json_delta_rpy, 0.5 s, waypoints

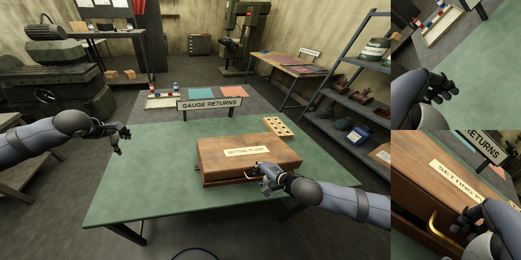R 424 -282 131, 15 2 -99, 98 13 15, 40, tips 15 22 124, 21 72 125, 5 82 125, -12 72 122, -28 74 109. L 499 301 272, 0 0 -100, -100 0 0, 69, tips 15 -5 124, 21 -89 125, 4 -89 126, -12 -90 122, -28 -91 109. Base. Head 0 42. Camera 134 0 681, 74 0 -67, 0 -100 0

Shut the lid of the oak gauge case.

{"right": {"position": {"x": 57.0, "y": -16.4, "z": 116.0}, "rotation": {"roll": -1.2, "pitch": 6.9, "yaw": -6.0}, "grip": 0.74, "thumb": {"thumb_x": 0.0, "thumb_y": -18.0, "thumb_z": 0.0}, "index": {"index_x": 0.0, "index_y": 17.0, "index_z": 0.0}, "middle": {"middle_x": -1.2, "middle_y": 8.5, "middle_z": 0.7}, "ring": {"ring_x": -0.1, "ring_y": 17.9, "ring_z": 0.3}, "little": {"little_x": 0.0, "little_y": 17.0, "little_z": -1.0}}, "left": {"position": {"x": 0.6, "y": -1.3, "z": 0.4}, "thumb": {"thumb_x": 0.1, "thumb_y": 0.0, "thumb_z": 0.0}, "index": {"index_x": 0.0, "index_y": -0.2, "index_z": 0.0}, "middle": {"middle_x": 0.0, "middle_y": -0.2, "middle_z": 0.0}, "ring": {"ring_x": 0.0, "ring_y": -0.2, "ring_z": 0.0}, "little": {"little_x": -0.2, "little_y": -1.1, "little_z": -0.1}}, "base": {"forward": -0.1, "left": 0.0, "turn_left": 0.0}, "head": {"pan": 0.2, "tilt": 0.0}}
